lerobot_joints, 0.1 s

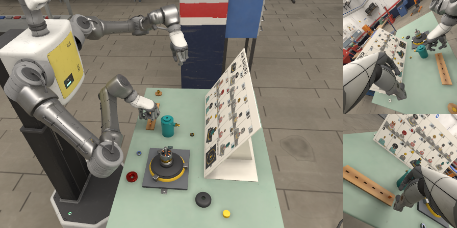R joints 50 31 -78 137 17 -110 97, 459 -21 65, 0 0 -100, 100 3 0, 6, tips 17 35 122, 19 67 124, 7 47 80, -11 43 71. L joints 43 59 -21 126 83 -81 5, 571 219 234, 0 0 -100, -54 84 0, 14, tips 16 -29 122, 18 -72 124, 7 -47 80, -11 -43 72. Torso joints 779. Base. Camera 729 -917 910, -13 74 -66, 99 14 -4
{"right_j1.pos": 49.5, "right_j2.pos": 31.1, "right_j3.pos": -77.9, "right_j4.pos": 137.0, "right_j5.pos": 17.0, "right_j6.pos": -109.8, "right_j7.pos": 97.0, "right_grip.pos": 6, "right_thumb_x.pos": 17.0, "right_thumb_y.pos": 34.7, "right_thumb_z.pos": 122.5, "right_index_x.pos": 18.6, "right_index_y.pos": 66.7, "right_index_z.pos": 124.1, "right_middle_x.pos": 7.1, "right_middle_y.pos": 47.3, "right_middle_z.pos": 80.0, "right_ring_x.pos": -10.6, "right_ring_y.pos": 43.3, "right_ring_z.pos": 71.1, "left_j1.pos": 43.0, "left_j2.pos": 59.5, "left_j3.pos": -21.5, "left_j4.pos": 125.6, "left_j5.pos": 82.7, "left_j6.pos": -81.4, "left_j7.pos": 5.1, "left_grip.pos": 14, "left_thumb_x.pos": 16.1, "left_thumb_y.pos": -29.1, "left_thumb_z.pos": 122.3, "left_index_x.pos": 18.0, "left_index_y.pos": -72.2, "left_index_z.pos": 123.9, "left_middle_x.pos": 6.6, "left_middle_y.pos": -47.0, "left_middle_z.pos": 80.3, "left_ring_x.pos": -10.9, "left_ring_y.pos": -43.5, "left_ring_z.pos": 71.7, "t1.pos": 778.7, "forward.pos": 0.0, "left.pos": 0.0, "turn_left.pos": 0.0}

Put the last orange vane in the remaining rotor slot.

{"right_j1.pos": 49.2, "right_j2.pos": 31.0, "right_j3.pos": -78.3, "right_j4.pos": 136.4, "right_j5.pos": 16.3, "right_j6.pos": -109.3, "right_j7.pos": 97.0, "right_grip.pos": 5, "right_thumb_x.pos": 17.4, "right_thumb_y.pos": 34.9, "right_thumb_z.pos": 122.5, "right_index_x.pos": 18.8, "right_index_y.pos": 66.9, "right_index_z.pos": 124.1, "right_middle_x.pos": 7.0, "right_middle_y.pos": 47.5, "right_middle_z.pos": 80.2, "right_ring_x.pos": -10.6, "right_ring_y.pos": 43.1, "right_ring_z.pos": 70.3, "left_j1.pos": 43.0, "left_j2.pos": 59.5, "left_j3.pos": -21.5, "left_j4.pos": 125.6, "left_j5.pos": 82.7, "left_j6.pos": -81.4, "left_j7.pos": 5.1, "left_grip.pos": 13, "left_thumb_x.pos": 16.1, "left_thumb_y.pos": -29.6, "left_thumb_z.pos": 121.9, "left_index_x.pos": 18.0, "left_index_y.pos": -71.8, "left_index_z.pos": 123.7, "left_middle_x.pos": 6.6, "left_middle_y.pos": -47.0, "left_middle_z.pos": 80.5, "left_ring_x.pos": -10.9, "left_ring_y.pos": -43.5, "left_ring_z.pos": 71.8, "t1.pos": 778.6, "forward.pos": 0.1, "left.pos": 0.0, "turn_left.pos": 0.0}
